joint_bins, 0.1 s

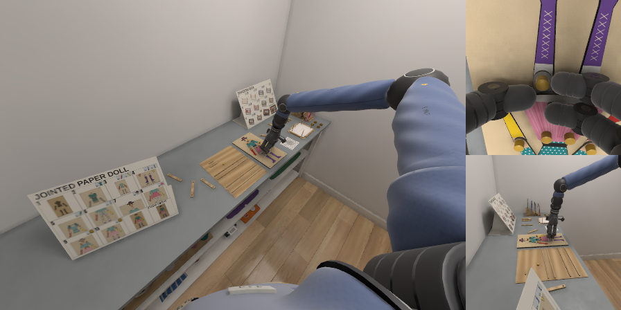R joints 98 50 -121 88 -56 4 9, 856 -432 18, 15 8 -99, -50 87 -1, 10, tips 0 -18 159, 15 16 161, -15 12 159. Torso joints 712. Base. Camera 138 -26 727, 70 -16 -69, -22 -97 0

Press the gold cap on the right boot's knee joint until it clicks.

128 128 128 128 128 128 128 27 128 128 128 128 128 128 128 128 128 128 128 128 128
